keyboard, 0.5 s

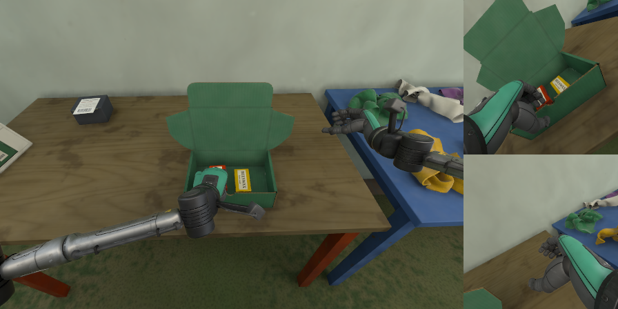R 294 372 502, -67 48 57, 60 -9 79, 60, tips 15 9 125, 21 85 125, 4 84 125, -12 85 121, -27 87 109. L -31 481 329, 2 97 25, -9 25 -96, 28, tips 15 -25 125, 21 -68 126, 4 -68 126, -13 -69 122, -27 -71 110. Base. Head 0 40. Camera 1334, 0 71 71, 100 0 0

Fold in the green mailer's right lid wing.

R> a9 w23 k1 e6 j6 x1 L> f9 x1
